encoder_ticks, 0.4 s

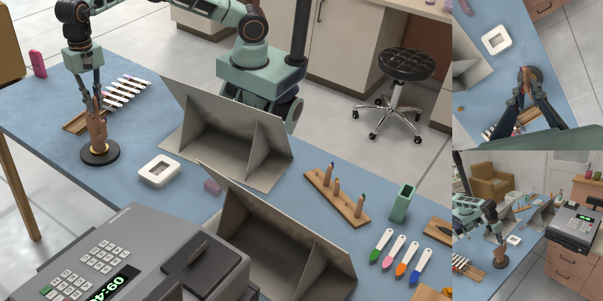R joints 46 63 77 62 124 -90 -65, 630 -134 216, 2 9 -100, 98 -20 0, 16. Torso joints 330. Base. Camera 1279 861 998, -61 -46 -65, -62 78 2
2571,2763,2928,2749,3462,1019,1305,16,330,0,0,2048

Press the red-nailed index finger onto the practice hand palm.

2574,2766,2926,2756,3460,1026,1307,8,330,0,0,2048
